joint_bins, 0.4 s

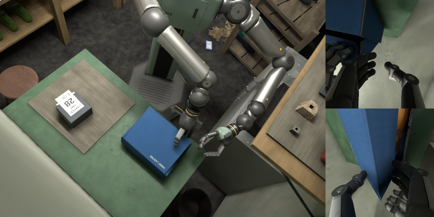R joints 111 -20 -122 64 -62 3 23, 645 148 146, 50 -2 -86, -78 41 -47, 59, tips 0 -39 145, 23 36 146, 0 37 146, -23 37 147. L joints 34 67 -52 97 -7 16 -19, 665 264 142, 71 -68 -20, 66 74 -13, 20, tips 0 20 145, 23 -17 147, 0 -17 146, -23 -17 146. Torso joints 697. Base. Camera 1019 -38 1197, -43 7 -90, -21 96 17

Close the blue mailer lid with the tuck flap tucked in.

114 132 140 125 121 117 122 115 128 128 128 128 128 128 128 128 128 128 128 128 128 128 128 128 128 128 128 38 128 128 128 128 128 128 128 128 128 128 128 128 128 128 128 128
